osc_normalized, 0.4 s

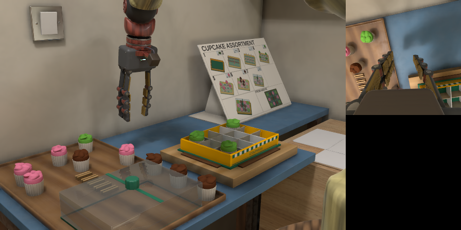R 586 -649 119, 13 -8 -99, -54 -84 0, 52. Camera 125 243 393, 35 -89 -28, -93 -36 0

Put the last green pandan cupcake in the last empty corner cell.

[0.490, 0.266, -0.013, -0.015, -0.028, -0.003, 0.22]
